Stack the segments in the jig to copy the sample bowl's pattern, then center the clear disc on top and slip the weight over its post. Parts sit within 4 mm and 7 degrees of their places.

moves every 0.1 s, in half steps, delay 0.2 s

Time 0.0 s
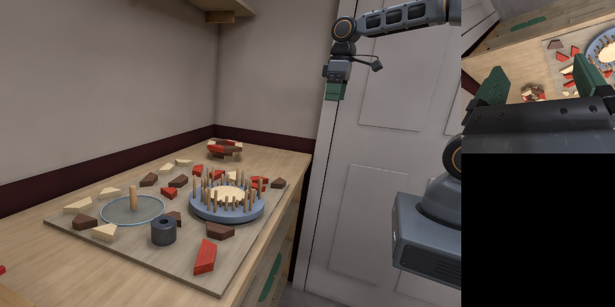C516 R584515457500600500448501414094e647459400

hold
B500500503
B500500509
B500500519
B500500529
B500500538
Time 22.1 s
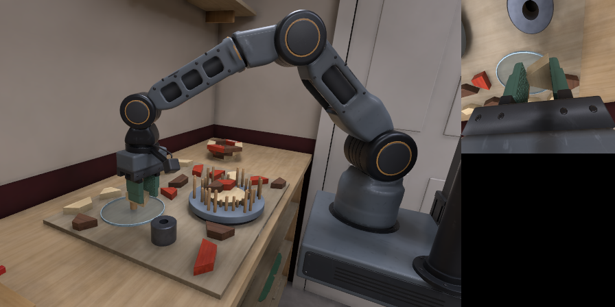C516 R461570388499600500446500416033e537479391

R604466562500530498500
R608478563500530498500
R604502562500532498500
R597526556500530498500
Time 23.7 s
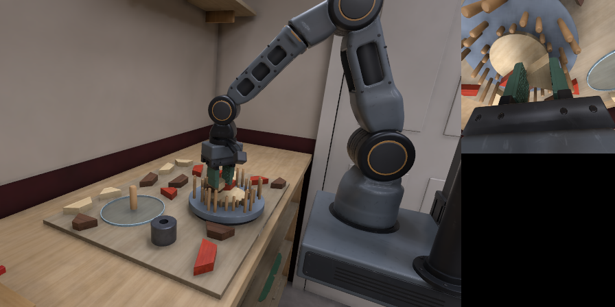C516 R498574411500600501419500442033e560465398

R501518502
R501516504
R499516504
R500516502500500500510
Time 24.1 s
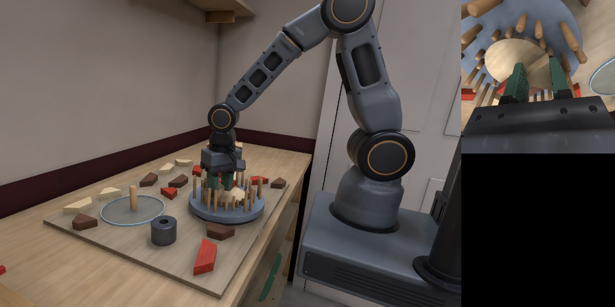C516 R498578411499600501419500442033e557466399

R500510500
hold
hold
hold
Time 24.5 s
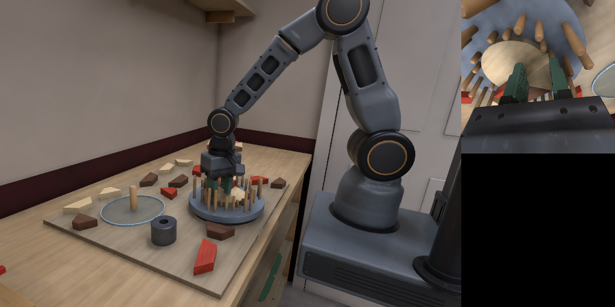C516 R498580411499600501419500442035e556467399

hold
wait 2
R500472500
R495446503
R474434514500496500500
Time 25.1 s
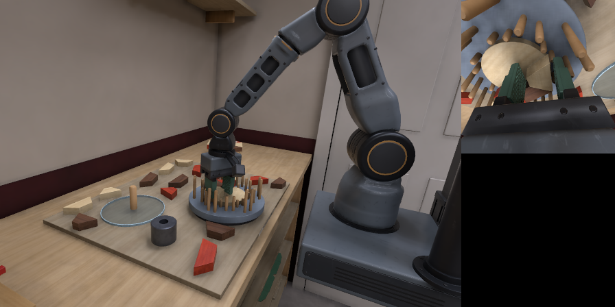C516 R498580411500600501419500442043e557466399

R445438529500492498500
R424460540499488498500
R414486544498486500500
R410510547500486500500
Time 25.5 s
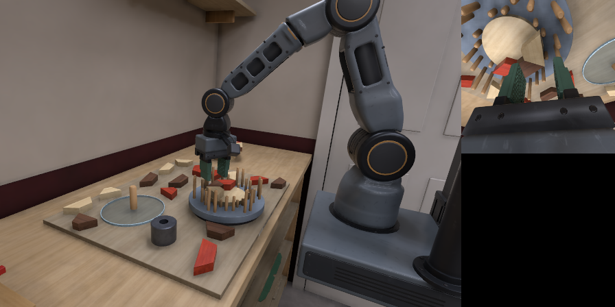C516 R490566415500600501421501438043e556467400

R412526546500488502500
R424548540500490502500
R438564534500490500500
R460568521
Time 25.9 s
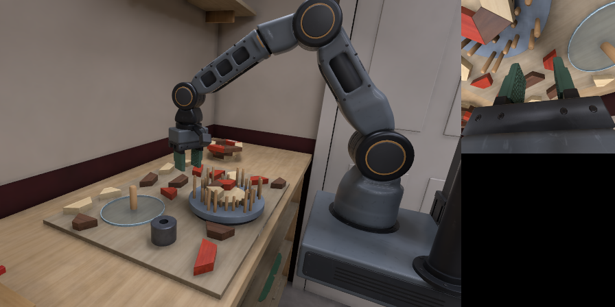C516 R471569425500600500428500431043e540478406

R479560509501496502500
R493534502
hold
hold
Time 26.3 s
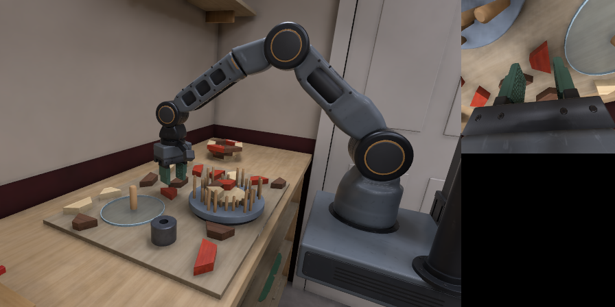C516 R463583429500600500431500427043e532486409

hold
R502516500
R502532500500502500500
R502536500
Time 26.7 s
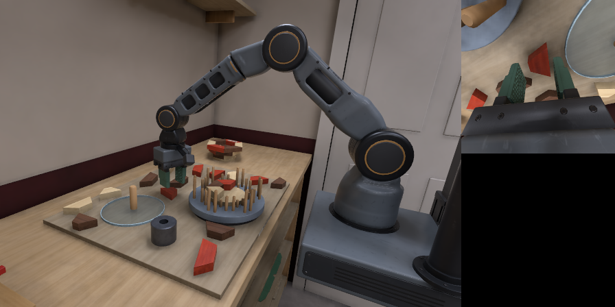C516 R463583429500600500431500427043e532486409

R500528500500500500460
R500516500500500500460
R498508500500500500460
hold
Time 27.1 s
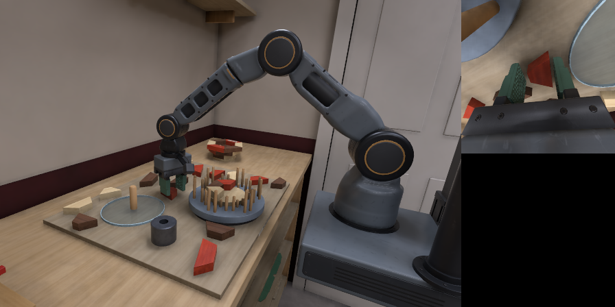C516 R464590429500600500431500428043e530489410

R500500500500500500460
hold
hold
hold
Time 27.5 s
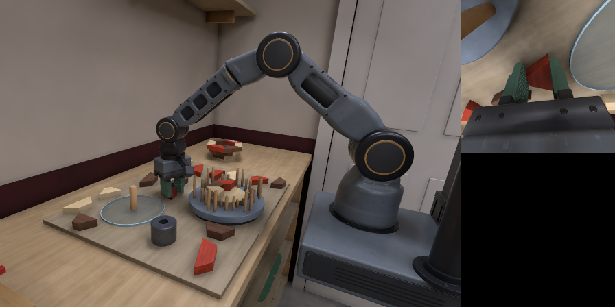C516 R463591429500600500431500428033e530489410

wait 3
R502470499
R507436498500496500500
R521406491500488500500
R539396483500480500500
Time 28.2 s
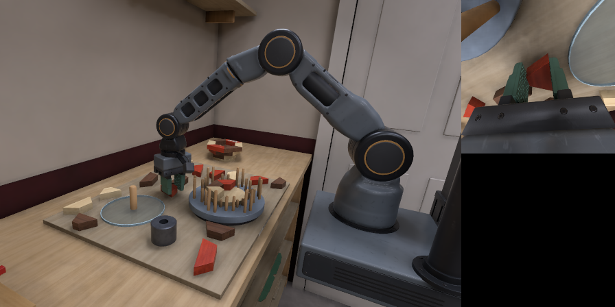C516 R464584428500600500432500427033e532486409

R565406471498466500500
R587428460499452498500
R603458454500442498500
R612488450500436500500
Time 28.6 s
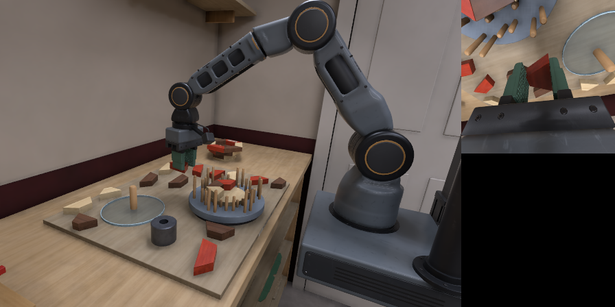C516 R477564423500600500452500412033e549471404

R614516449500436500500
R607534453500442498500
R581544465500456498500
R551546478499470498500
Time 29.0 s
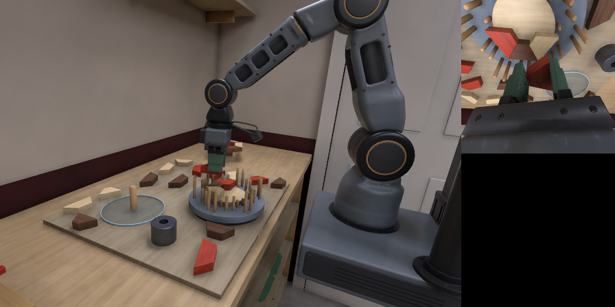C516 R501565412499600500496500400033e567463398

R523530489
R507510496500496500500
hold
hold
